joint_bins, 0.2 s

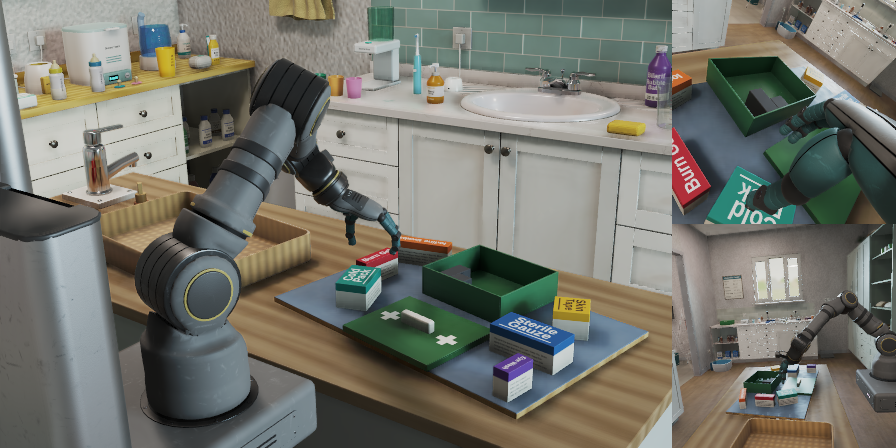R joints 15 38 48 99 -76 71 147, 537 72 117, 31 7 -95, 22 -98 0, 65, tips 13 0 105, 18 78 105, 3 78 105. Torso joints 577. Base. Camera -587 -741 657, 74 58 -34, 61 -79 -3

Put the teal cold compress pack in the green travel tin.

125 127 128 137 124 124 135 207 128 128 128 128 128 128 128 128 128 128 128 128 128
